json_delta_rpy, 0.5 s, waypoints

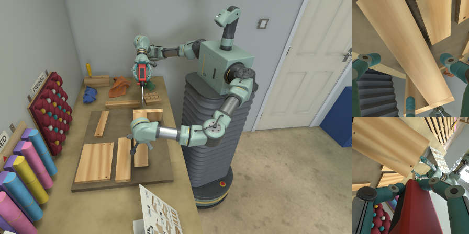R 465 -128 325, 24 75 -62, 16 60 78, 33, tips 0 -19 144, 24 10 145, -26 12 145. L 557 161 165, -18 -58 -79, 96 -29 0, 108, tips 0 62 147, 54 -31 147, -54 -31 147. Base. Camera 752 882 900, -36 -69 -63, -91 41 6

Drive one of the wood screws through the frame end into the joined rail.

{"right": {"position": {"x": -0.2, "y": -0.3, "z": 0.9}, "rotation": {"roll": -0.1, "pitch": 0.0, "yaw": 0.0}, "grip": 0.13, "thumb": {"thumb_x": 2.0, "thumb_y": 19.0, "thumb_z": -10.0}, "index": {"index_x": -50.0, "index_y": -11.0, "index_z": -38.0}, "middle": {"middle_x": 48.0, "middle_y": -17.0, "middle_z": -39.0}}, "left": {"position": {"x": -7.4, "y": -31.0, "z": -40.3}, "rotation": {"roll": 0.0, "pitch": 0.1, "yaw": 0.5}, "thumb": {"thumb_x": 0.0, "thumb_y": 0.4, "thumb_z": -0.1}, "index": {"index_x": 0.3, "index_y": -0.3, "index_z": 0.0}, "middle": {"middle_x": -0.3, "middle_y": -0.1, "middle_z": 0.0}}}
